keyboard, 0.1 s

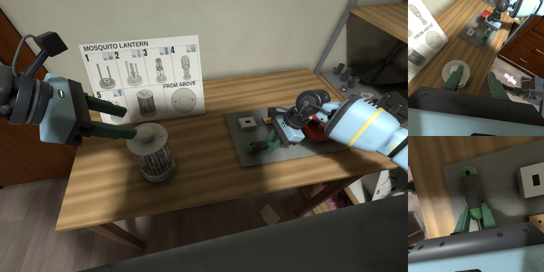R 235 551 387, -36 93 -7, -19 0 98, 26. L -155 266 242, 62 70 35, 50 -1 -87, 56. Base. Head -12 52. Camera 1339, 0 79 61, 100 0 0

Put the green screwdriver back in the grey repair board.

R> f2 x7
